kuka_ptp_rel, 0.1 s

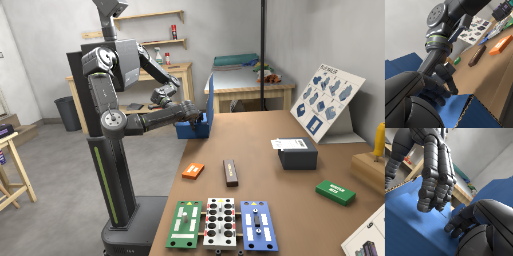R joints 23 42 -39 100 97 -59 -65, 437 -97 926, 3 37 -93, 7 93 37, 48, tips 13 9 105, 18 69 105, 3 71 106, -10 69 102, -23 70 93. L joints 36 30 -92 126 -23 -62 70, 352 -71 935, 36 -29 -89, -70 54 -46, 73, tips 13 5 105, 18 -82 106, 4 -78 106, -10 -84 103, -23 -82 89. Torso joints 814. Base. Camera 619 -1187 1360, -16 91 -38, 99 14 -10

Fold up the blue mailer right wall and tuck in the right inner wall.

R: PTP_REL {A1 1.59, A2 -0.42, A3 -2.09, A4 -0.01, A5 -3.56, A6 -1.08, A7 2.35}
R: GRIP(37.8)
L: PTP_REL {A1 1.99, A2 0.85, A3 1.14, A4 1.16, A5 6.62, A6 -2.55, A7 -0.89}
L: GRIP(77.5)
L: SET_index({index_x -0.2, index_y -1.6, index_z 0.0})
L: SET_middle({middle_x -0.8, middle_y -2.9, middle_z -0.7})
L: SET_ring({ring_x 0.0, ring_y -1.7, ring_z 0.0})
L: SET_little({little_x 0.4, little_y -1.1, little_z -0.6})
